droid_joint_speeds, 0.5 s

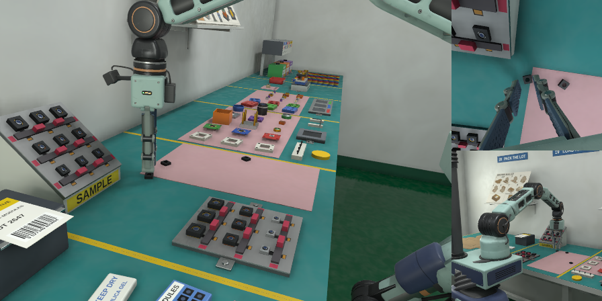R joints -7 62 3 53 -3 65 -15, 690 97 43, 0 1 -100, 41 -91 -1, 27. Torso joints 307. Base. Camera 330 708 330, 28 -90 -34, -94 -32 8

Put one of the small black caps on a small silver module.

[-0.11, 0.08, -0.09, -0.12, -0.08, 0.09, 0.12, 0.80, 0.000, 0.000, 0.000, 0.000]
